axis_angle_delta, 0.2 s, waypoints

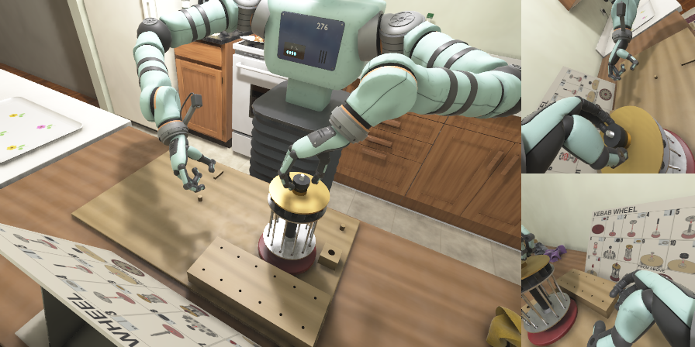R 554 -2 150, -26 74 -62, 96 24 -11, 26, tips 13 13 91, 14 66 92, 5 37 62. L 525 187 221, -2 2 -100, -64 77 2, 35, tips 13 -15 104, 18 -63 106, 3 -63 105. Base. Camera 914 287 541, -71 -34 -62, -48 87 7

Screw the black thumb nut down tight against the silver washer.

right position: 0.0 -0.1 0.0; rotation: 0.70 0.70 -0.17 0.1; gripper: 2.5; thumb: 0.0 -0.1 0.0; index: 0.0 0.0 0.0; middle: 0.0 0.0 -0.1
left position: 0.1 -0.2 0.0; rotation: -0.01 -0.02 1.00 27.0; gripper: 3.5; thumb: 0.0 0.0 0.0; index: 0.0 0.0 0.0; middle: 0.0 0.0 0.0
base: 0.0 0.0 0.0
